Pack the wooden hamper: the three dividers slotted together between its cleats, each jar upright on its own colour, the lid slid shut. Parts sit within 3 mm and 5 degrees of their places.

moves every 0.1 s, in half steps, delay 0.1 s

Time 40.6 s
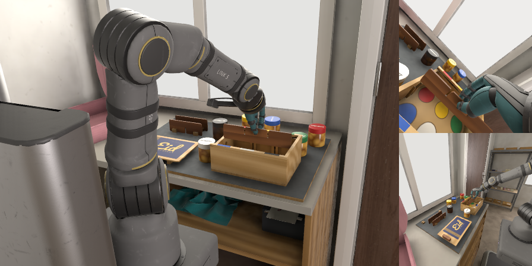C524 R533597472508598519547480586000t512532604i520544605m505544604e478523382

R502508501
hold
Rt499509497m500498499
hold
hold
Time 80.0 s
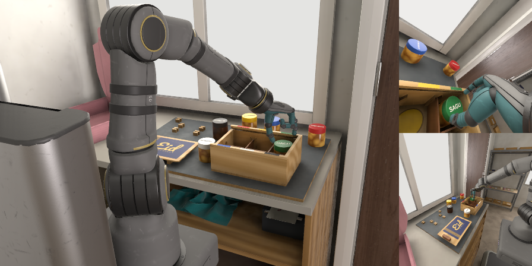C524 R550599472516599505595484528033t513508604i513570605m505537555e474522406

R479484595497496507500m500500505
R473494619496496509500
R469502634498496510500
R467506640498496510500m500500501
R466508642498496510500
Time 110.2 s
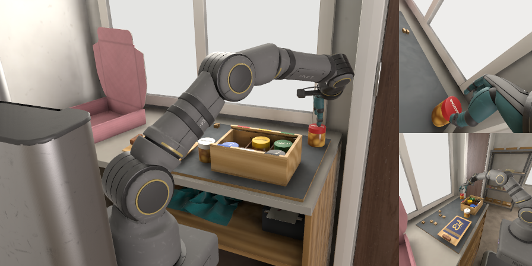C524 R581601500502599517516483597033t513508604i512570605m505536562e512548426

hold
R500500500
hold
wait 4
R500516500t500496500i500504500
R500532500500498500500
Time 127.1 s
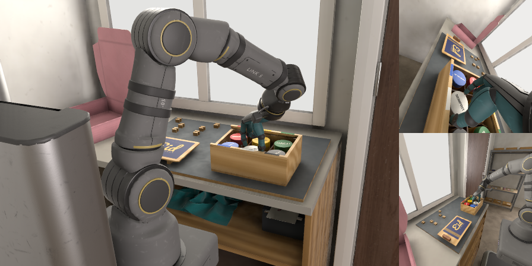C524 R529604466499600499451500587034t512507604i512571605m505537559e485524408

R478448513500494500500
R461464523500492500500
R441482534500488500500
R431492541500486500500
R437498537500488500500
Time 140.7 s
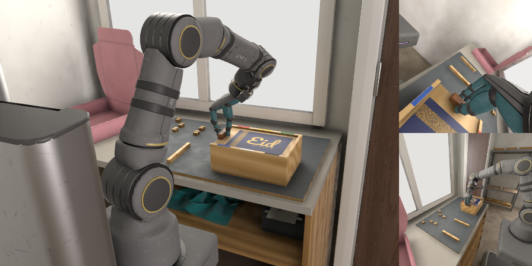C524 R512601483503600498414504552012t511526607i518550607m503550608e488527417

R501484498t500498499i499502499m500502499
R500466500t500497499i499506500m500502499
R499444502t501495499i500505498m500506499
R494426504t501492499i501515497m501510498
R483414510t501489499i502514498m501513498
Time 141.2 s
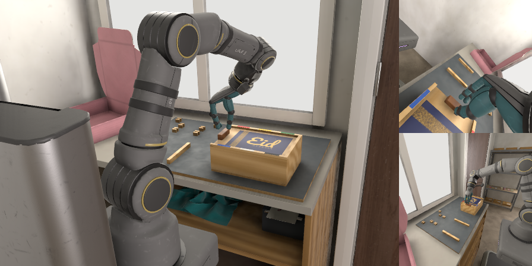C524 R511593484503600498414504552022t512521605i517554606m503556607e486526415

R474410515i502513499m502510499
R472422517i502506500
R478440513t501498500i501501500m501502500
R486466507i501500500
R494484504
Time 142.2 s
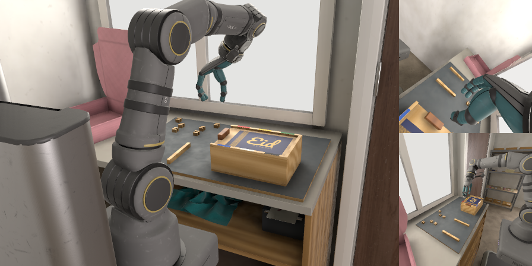C524 R506577486503600497414504552041t513513605i520566605m505566606e483525413

hold
hold
hold
hold
hold
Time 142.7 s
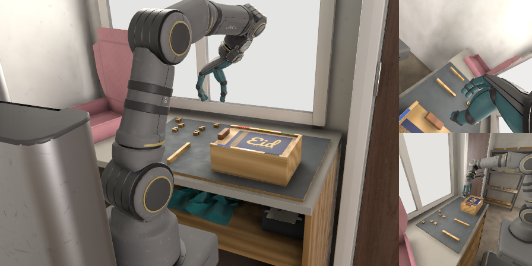C524 R506577486503600498414504552041t513513605i520566605m505566606e483525413

done
